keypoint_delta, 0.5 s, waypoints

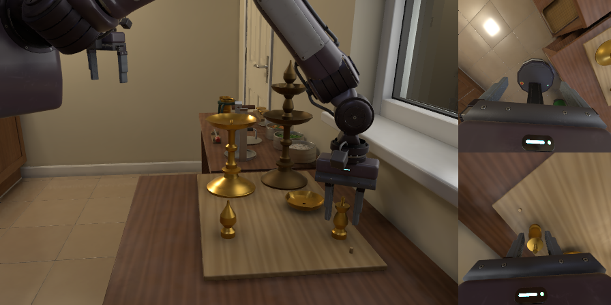R 228 350 673, 0 100 0, -92 0 40, 42. L -337 125 1063, 0 100 0, 84 0 -55, 110. Base. Camera 409, 0 31 95, 100 -1 0

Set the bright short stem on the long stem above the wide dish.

R500514500500500500500500500 L499500500499501500499500500 B499500500
